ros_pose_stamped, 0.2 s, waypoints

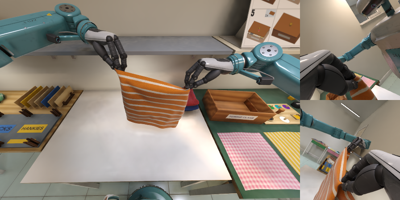R 450 -142 1114, -13 60 -79, 17 80 58, 0, tips 13 41 125, 22 51 126, 4 47 123. L 453 98 1177, -38 -39 -84, 29 81 -51, 0, tips 15 -43 124, 22 -51 126, 5 -48 125. Base. Head 0 46. Camera 159 0 1337, 70 0 -72, 0 -100 0
right_pose: {position: {x: 0.4498, y: -0.1425, z: 1.1136}, orientation: {x: -0.061, y: -0.944, z: -0.312, w: 0.087}}
right_gripper: {position: 0.0000}
right_thumb: {thumb_x: 0.0127, thumb_y: 0.0406, thumb_z: 0.1247}
right_index: {index_x: 0.0220, index_y: 0.0507, index_z: 0.1258}
right_middle: {middle_x: 0.0038, middle_y: 0.0467, middle_z: 0.1230}
left_pose: {position: {x: 0.4529, y: 0.0982, z: 1.1766}, orientation: {x: -0.194, y: -0.939, z: 0.241, w: 0.153}}
left_gripper: {position: 0.0000}
left_thumb: {thumb_x: 0.0151, thumb_y: -0.0430, thumb_z: 0.1237}
left_index: {index_x: 0.0217, index_y: -0.0506, index_z: 0.1258}
left_middle: {middle_x: 0.0046, middle_y: -0.0476, middle_z: 0.1251}
base: {forward: 0.0000, left: 0.0000, turn_left: 0.000}
head: {pan: -0.001, tilt: 0.799}

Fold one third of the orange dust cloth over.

right_pose: {position: {x: 0.4491, y: -0.1348, z: 1.0953}, orientation: {x: -0.099, y: -0.930, z: -0.331, w: 0.126}}
right_gripper: {position: 0.0005}
right_thumb: {thumb_x: 0.0187, thumb_y: 0.0733, thumb_z: 0.1088}
right_index: {index_x: 0.0181, index_y: 0.0269, index_z: 0.1141}
right_middle: {middle_x: 0.0048, middle_y: 0.0401, middle_z: 0.1194}
left_pose: {position: {x: 0.4522, y: 0.0936, z: 1.1873}, orientation: {x: -0.229, y: -0.936, z: 0.231, w: 0.136}}
left_gripper: {position: 0.0001}
left_thumb: {thumb_x: 0.0191, thumb_y: -0.0723, thumb_z: 0.1084}
left_index: {index_x: 0.0185, index_y: -0.0284, index_z: 0.1148}
left_middle: {middle_x: 0.0050, middle_y: -0.0369, middle_z: 0.1189}
base: {forward: 0.0000, left: -0.0001, turn_left: 0.000}
head: {pan: -0.001, tilt: 0.796}
